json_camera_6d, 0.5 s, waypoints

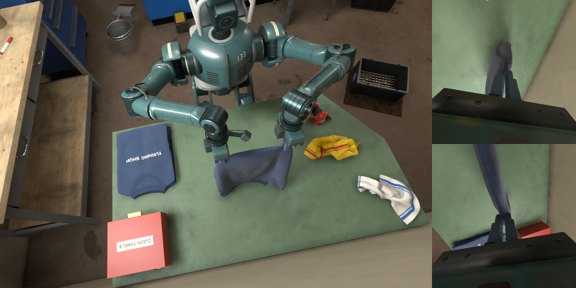R 20 51 763, 12 56 82, 16 80 -58, 7. L 242 7 762, 13 56 82, 17 80 -57, 7. Base. Camera 1843, -8 -38 -92
{"right": {"position": [0.020, 0.051, 0.763], "rotation": [0.980, -0.197, -0.003, 0.159, 0.803, -0.575], "gripper": 0.007}, "left": {"position": [0.242, 0.007, 0.762], "rotation": [0.978, -0.208, -0.008, 0.166, 0.804, -0.572], "gripper": 0.007}, "base": [0.000, 0.000, 0.000]}

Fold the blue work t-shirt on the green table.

{"right": {"position": [0.015, 0.033, 0.718], "rotation": [0.981, -0.196, -0.002, 0.159, 0.802, -0.576], "gripper": 0.006}, "left": {"position": [0.238, -0.012, 0.716], "rotation": [0.978, -0.210, -0.010, 0.166, 0.803, -0.572], "gripper": 0.007}, "base": [0.000, 0.000, 0.000]}
